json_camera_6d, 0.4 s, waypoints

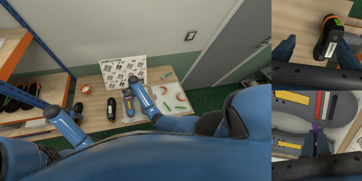R -15 41 869, 1 50 87, -58 -70 41, 9. L -450 206 700, -8 43 90, -98 13 -15, 94. Base. Head -10 60. Camera 852, 0 -50 -87
{"right": {"position": [-0.015, 0.041, 0.869], "rotation": [-0.816, 0.505, -0.281, -0.578, -0.703, 0.414], "gripper": 0.009}, "left": {"position": [-0.450, 0.206, 0.700], "rotation": [0.176, 0.894, -0.412, -0.981, 0.125, -0.147], "gripper": 0.094}, "base": [0.000, 0.000, 0.000], "head": [-0.177, 1.049]}

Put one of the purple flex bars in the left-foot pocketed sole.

{"right": {"position": [-0.074, 0.039, 0.888], "rotation": [-0.948, 0.276, -0.157, -0.318, -0.822, 0.473], "gripper": 0.000}, "left": {"position": [-0.449, 0.206, 0.700], "rotation": [0.176, 0.894, -0.412, -0.981, 0.125, -0.146], "gripper": 0.094}, "base": [0.000, 0.000, 0.000], "head": [-0.179, 1.048]}
